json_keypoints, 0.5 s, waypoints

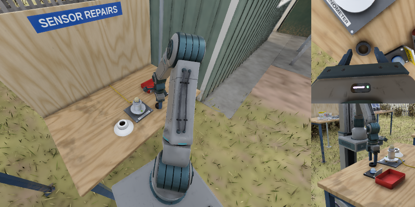R 488 -225 35, 0 0 -100, 95 -31 0, 68. Base. Camera -9 108 694, 57 -35 -74, -53 -85 0
{"arm": {"points": [487.8, -225.2, 154.8, 445.7, -211.5, 34.9, 529.3, -238.8, 34.7]}, "base": [0.0, 0.0, 0.000]}

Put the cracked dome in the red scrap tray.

{"arm": {"points": [494.8, -199.3, 262.6, 468.9, -171.8, 142.4, 521.3, -227.5, 142.7]}}
